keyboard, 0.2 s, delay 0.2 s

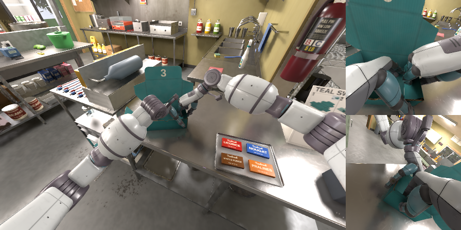R 74 487 548, -6 99 9, -99 -5 -12, 2, tips 22 45 152, 23 81 153, 9 56 79. L 31 507 532, 60 80 6, 33 -18 -93, 110, tips 21 7 153, 30 -123 155, 6 -123 154. Base. Head 0 42. Camera 550, 0 67 74, 100 0 0

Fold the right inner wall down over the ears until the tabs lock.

R> a2 r2 s1 k1 j5 x2 thumb -1 -6 3 index -1 6 4 middle 0 1 -1
